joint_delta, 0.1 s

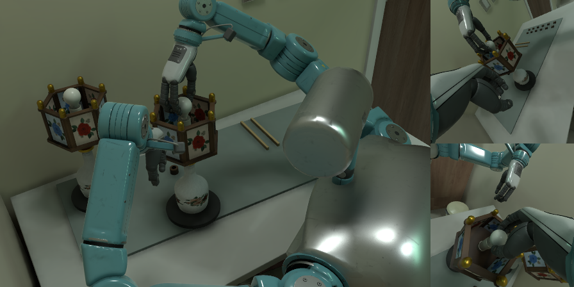R joints 135 18 -73 59 121 -94 -29, 562 -54 349, -1 -3 -100, 9 100 -3, 35, tips 14 22 124, 24 72 125, 7 72 125. L joints 121 42 -54 101 106 -94 8, 499 140 312, 0 0 -100, -50 87 0, 24, tips 15 -27 124, 24 -66 125, 6 -66 125. Torso joints 115. Base. Camera 2 682 927, 43 -67 -60, -86 -51 -5

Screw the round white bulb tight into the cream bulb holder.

R547565435654422609804485t502511498i499492498m500494499 L499500500500499500500501t500500500m500499500 B500500500
